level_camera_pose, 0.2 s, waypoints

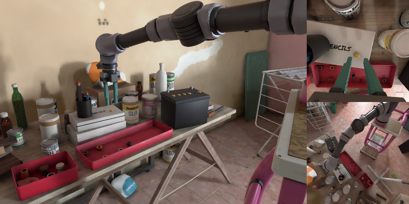R -187 349 986, 0 100 0, 80 0 60, 30. Camera 502, 0 34 94, 100 0 0
R453587497500600500580500560030

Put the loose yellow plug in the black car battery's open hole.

R453588496500600500580500560026
